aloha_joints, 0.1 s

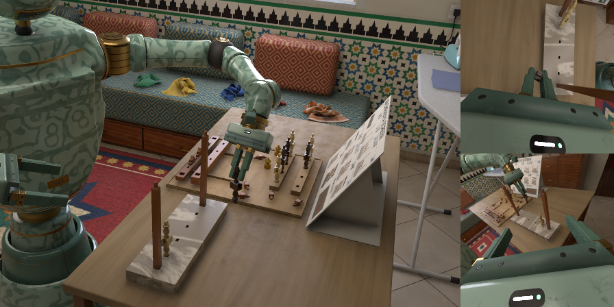R joints 89 76 -83 131 -68 26 -42, 461 -157 264, 36 88 -33, 93 -38 0, 110. L joints 95 66 -90 95 -85 72 -72, 545 265 161, 16 -55 -82, -96 -29 0, 13. Torso joints 282. Base. Camera 1219 -505 752, -60 66 -46, 72 69 6
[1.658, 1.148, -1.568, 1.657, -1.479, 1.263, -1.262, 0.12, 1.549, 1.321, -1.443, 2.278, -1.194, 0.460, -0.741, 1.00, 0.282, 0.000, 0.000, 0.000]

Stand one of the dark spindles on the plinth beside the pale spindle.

[1.656, 1.035, -1.576, 1.591, -1.449, 1.364, -1.495, 0.00, 1.549, 1.321, -1.444, 2.278, -1.194, 0.460, -0.740, 1.00, 0.282, 0.000, 0.000, 0.000]
